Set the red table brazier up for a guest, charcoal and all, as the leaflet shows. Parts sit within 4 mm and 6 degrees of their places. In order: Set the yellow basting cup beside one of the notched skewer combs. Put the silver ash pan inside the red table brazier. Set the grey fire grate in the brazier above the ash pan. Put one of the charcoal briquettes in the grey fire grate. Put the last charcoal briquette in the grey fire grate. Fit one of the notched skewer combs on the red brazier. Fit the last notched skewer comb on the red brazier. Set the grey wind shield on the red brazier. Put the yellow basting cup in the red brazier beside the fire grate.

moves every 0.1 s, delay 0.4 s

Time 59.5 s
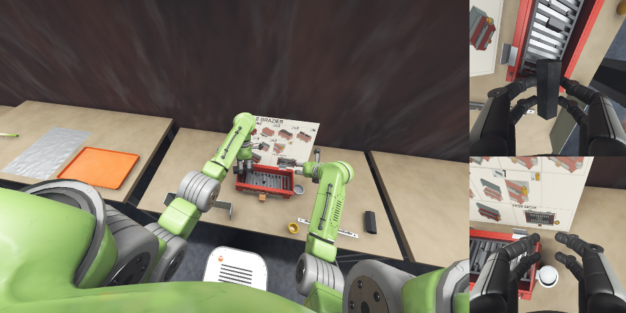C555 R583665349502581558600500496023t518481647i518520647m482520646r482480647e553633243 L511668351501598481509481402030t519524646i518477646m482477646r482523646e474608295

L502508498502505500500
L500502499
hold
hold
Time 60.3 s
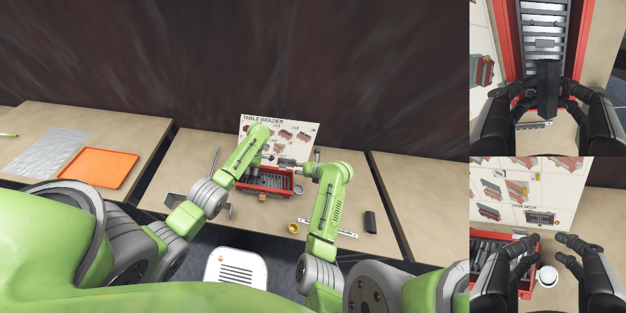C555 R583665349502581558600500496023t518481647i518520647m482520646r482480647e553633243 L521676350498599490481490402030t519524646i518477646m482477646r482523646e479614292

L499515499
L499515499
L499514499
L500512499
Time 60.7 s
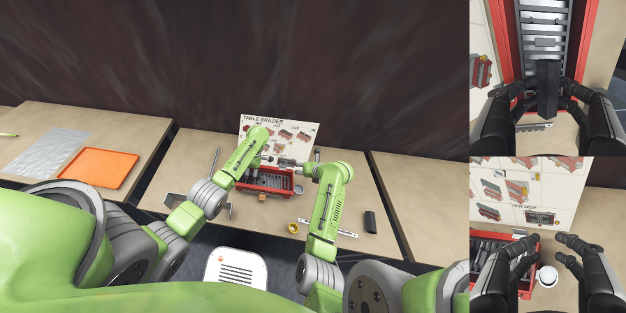C555 R583665349502581558600500496023t518481647i518520647m482520646r482480647e553633243 L520680350498599490481490402030t519524646i518477646m482477646r482523646e479616292

L499509499
L499506499
hold
hold
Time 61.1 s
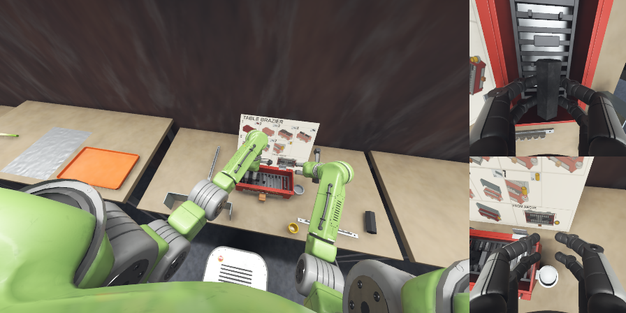C555 R583665349502581558600500496023t518481647i518520647m482520646r482480647e553633243 L520686350498599490482490402030t519524646i518477646m482477646r482523646e479618292

hold
hold
L499501499t500491497i500513496m500513496r500487496
L499502499t500499500i500501500m500501500r500499500
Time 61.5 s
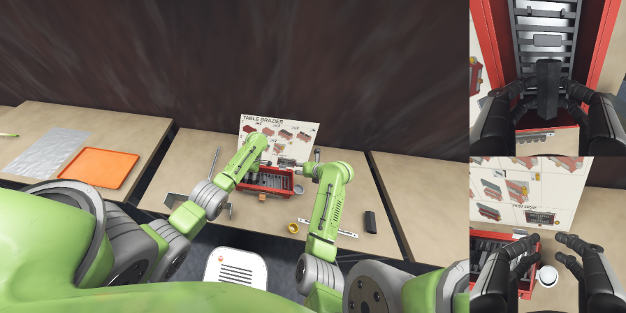C555 R583665349502581558600500496023t518481647i518520647m482520646r482480647e553633243 L520688350498599490481490402030t519524646i518477646m482477646r482523646e479619293

Lt500501500i500499500m500499500r500501500
Lt500501500i500499500m500499500r500501500
Lt500502500i500498500m500498500r500501500
R500500498t500497500i500502500m500502500r500498500 Lt500502500i500498500m500498500r500502500
R507502494498501499500t500492500i500508500m500508500r500492500 L499499499502500499500t500503500i500497500m500497500r500503500
R516504488496503497500t500489500i500512500m500511500r500489500 L499497499504500499500t500502500i500498500m500498500r500502500
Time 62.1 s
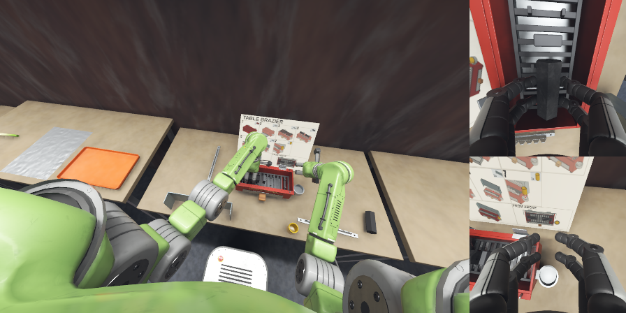C555 R583665349502581558600500496023t518481647i518520647m482520646r482480647e553633243 L520688351498599490481490402034t519525646i518475646m482475646r482525646e479619293

R526507482494505496500 L500494499506500499500
R533511477492506495500 L500489500507500499500
R539513474490507494500 L497484500505499498500m500499500
R541513473490508494500 L493480502502498497500i500499500r500501500
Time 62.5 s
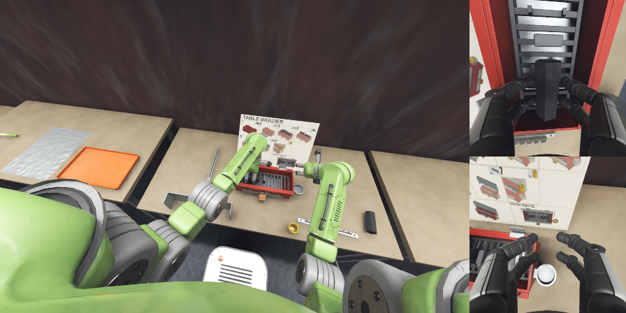C555 R586666347503582556600499495033t518475647i518524647m482524647r482476647e553633243 L520688350498600492481492402040t519528646i518473646m482473646r482528646e478619292

R541513473490508494500 L487480507500496494500t500501500i500498500m500499500
R541514473489508494500 L480482511499494490500m500499500
R541513473489508494500 L472484515499492486500r500501500
R540513472489508494500 L468486517499491484500
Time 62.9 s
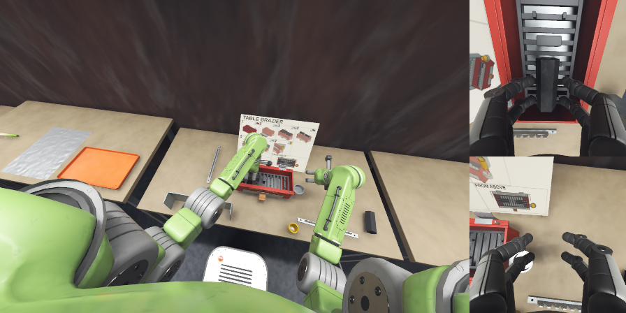C555 R603672336515589544598490485047t518469647i518532647m482531647r482469647e555633244 L519682351502600500483500402041t519529646i518472646m482471646r482528646e475620288

R540513472489508495500 L466487517499491484500
R541513473489508495500 L467487517499491484500
R542513473489508495500 L468488517500490484500
R542513474489508495500 L468488517501490484500
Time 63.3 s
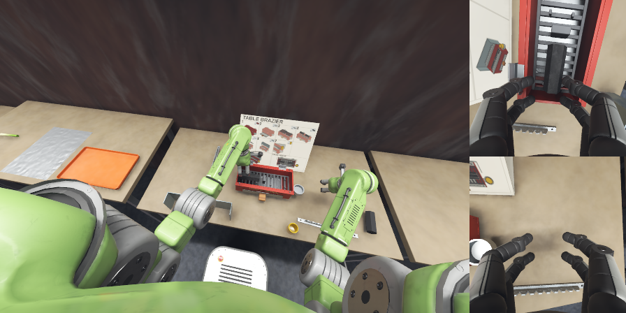C555 R621678324526593528595480477047t518469647i518532647m482531647r482469647e558632246 L510675357520598499493501400044t519530646i518470646m482471646r482529646e467620287

R542514473489508495500 L469489516501491485500
R542513473489508496500 L471489515502492486500
R540513474489508496500 L476491512502493489500
R537512476489507496500 L482493508501495491500
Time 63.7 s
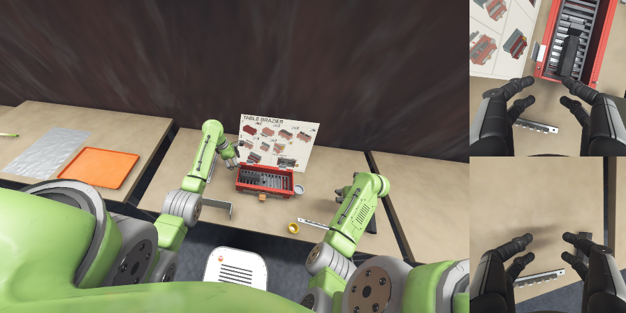C555 R638684312533594509591471470047t518469647i518532647m482531647r482469647e565632250 L497670365542591503507500400044t519530646i518470646m482471646r482530646e458620287

R530510480491505497500 L491496504501497495500
R523506486494504498500
R512503492
R504500497499501499500 L499499499
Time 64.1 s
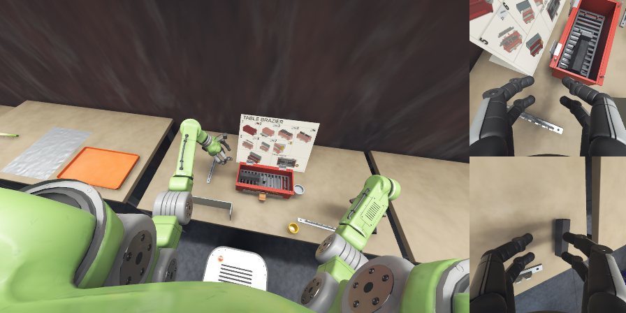C555 R654690302537592493586462466047t518469647i518532647m482531647r482469647e572631254 L488666370555583509517500401044t519530646i518470646m482471646r482530646e453621287

R499499499
hold
hold
hold
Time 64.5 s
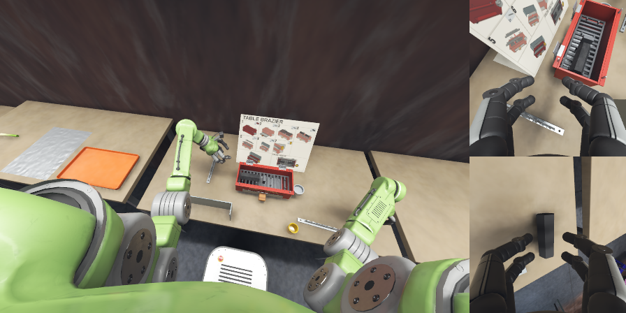C555 R662692297538591484584458465047t518469647i518532647m482531647r482469647e578629258 L487666371557581511518500402044t519530646i518470646m482471646r482530646e451621287

R499499500
hold
R499499500
hold
hold
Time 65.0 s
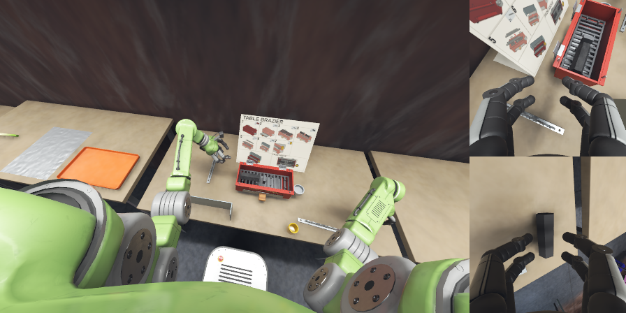C555 R662692297539591483584458465047t518469647i518532647m482531647r482469647e578629258 L487666371557581511518500402044t519530646i518470646m482471646r482530646e452621287

hold
R501504498
R503509497
R505515496
R507517496
R507518495
R506515497t500503500i500496500m500497500r500503500
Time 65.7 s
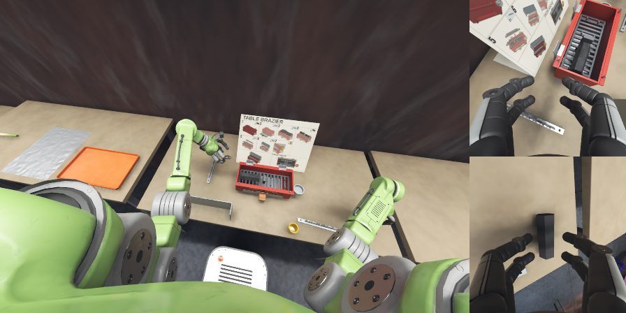C555 R662694297539591483584458465047t518469647i518532647m482531647r482469647e579630258 L487666371557581511518500402044t519530646i518470646m482471646r482530646e452621287

R504511497t500508500i500491500m500492500r500509500
R502506498t500502500i500496499m500497500r500503499
R501502498t500508498i500488497m500488498r500512497
Rt500504500i500495500m500496500r500505500
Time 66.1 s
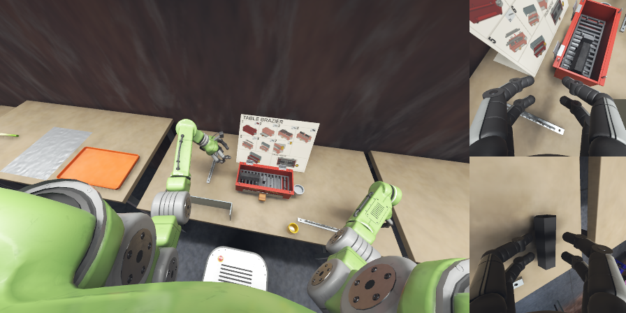C555 R665702295539591483584458465046t518470647i518531647m482531647r482469647e581630259 L487666371557581511518500402044t519530646i518470646m482471646r482530646e451621287

R499499499t501500500i500499500m500499500r500500501
Rt500506498i500490497m500490497r500510497
Rt500514495i500479492m500479492r500521492
Rt500518493i500474489m500474489r500527489
